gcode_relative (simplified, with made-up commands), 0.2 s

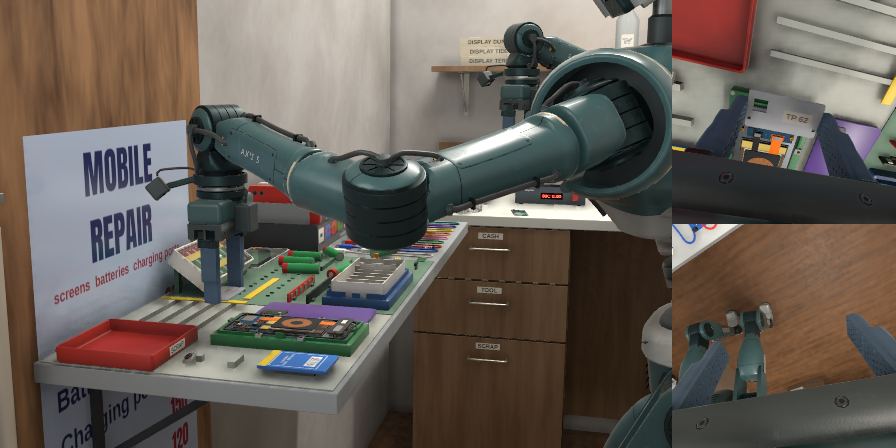R 346 -348 1101, 1 0 -100, 0 -100 0, 110. L 487 408 963, -1 0 -100, 26 -96 0, 65. Base. Camera -188 1239 1230, 51 -84 -17, -86 -52 -1

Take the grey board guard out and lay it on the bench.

T2 G91 G1 X33.6 Y1.7 Z-7.0 A0.0 B0.0 C0.0 S54.0
